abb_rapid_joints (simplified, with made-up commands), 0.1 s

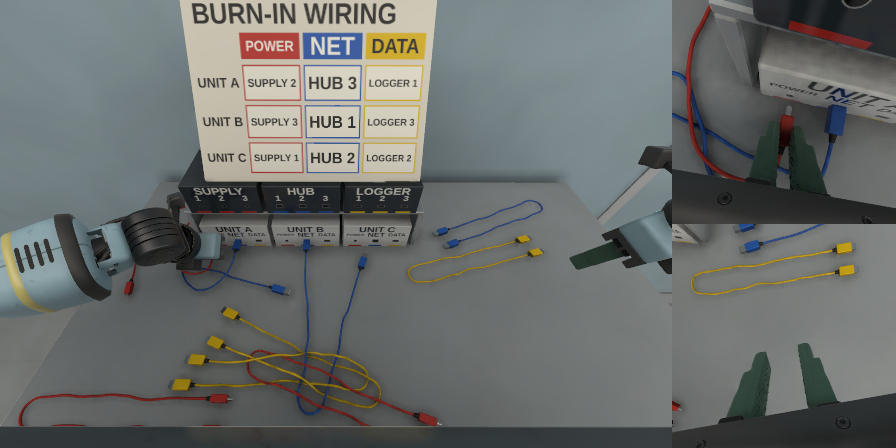R joints 101 86 -75 127 86 -78 21, 410 -383 200, 29 10 -95, 34 -94 0, 28. L joints 82 55 -82 109 43 -65 62, 541 279 33, 50 0 -87, 0 -100 0, 11. Torso joints 453. Base. Head 0 48. Camera 164 0 547, 67 0 -74, 0 -100 0
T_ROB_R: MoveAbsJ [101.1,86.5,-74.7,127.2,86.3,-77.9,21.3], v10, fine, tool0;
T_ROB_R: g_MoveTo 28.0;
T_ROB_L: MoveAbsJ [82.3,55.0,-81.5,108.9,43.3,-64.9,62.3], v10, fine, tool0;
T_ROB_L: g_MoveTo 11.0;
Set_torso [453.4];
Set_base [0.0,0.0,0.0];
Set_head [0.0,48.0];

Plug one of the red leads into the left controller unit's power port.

T_ROB_L: MoveAbsJ [82.6,54.3,-81.3,107.0,44.2,-64.6,61.2], v80, fine, tool0;
T_ROB_L: g_MoveTo 0.4;
